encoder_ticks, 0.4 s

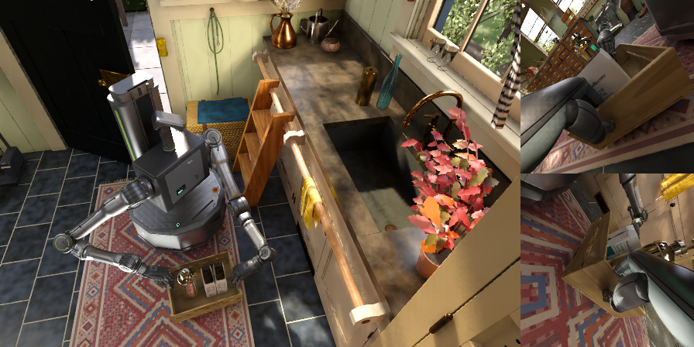R joints -39 54 136 -138 31 150, 317 -417 112, 41 -15 -90, 65 74 18, 5, tips 17 56 143, 24 77 152, 4 81 154, -15 86 146, -32 91 130. L joints 53 -13 41 -126 94 81, 603 -165 105, -10 -32 -94, 54 78 -32, 4, tips 19 -44 146, 28 -66 150, 4 -66 151, -16 -68 148, -32 -73 133. Torso joints 30. Camera 1153 -748 1798, -39 56 -73, 81 58 1
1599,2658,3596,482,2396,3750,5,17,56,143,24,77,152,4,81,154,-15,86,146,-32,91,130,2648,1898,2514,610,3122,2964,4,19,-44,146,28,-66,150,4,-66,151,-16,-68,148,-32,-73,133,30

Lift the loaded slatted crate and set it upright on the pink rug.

1585,2643,3583,481,2387,3732,0,21,69,137,24,49,142,5,57,145,-15,78,144,-33,88,130,2643,1912,2515,619,3102,2970,0,21,-66,136,24,-47,142,5,-53,145,-14,-57,143,-33,-61,130,30
